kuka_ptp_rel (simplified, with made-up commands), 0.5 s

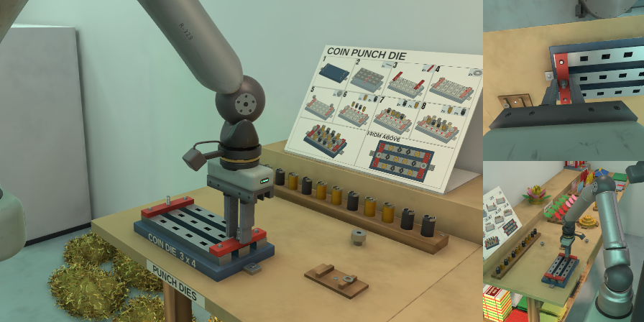R joints 59 36 17 110 -17 36 -30, 383 -343 59, 0 0 -100, 1 100 0, 23. Torso joints 474. Base. Camera -116 -861 405, 67 69 -29, 72 -69 1

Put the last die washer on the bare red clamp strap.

PTP_REL {A1 0.82, A2 -2.12, A3 0.91, A4 -0.52, A5 1.09, A6 2.64, A7 -1.02}
GRIP(22.7)
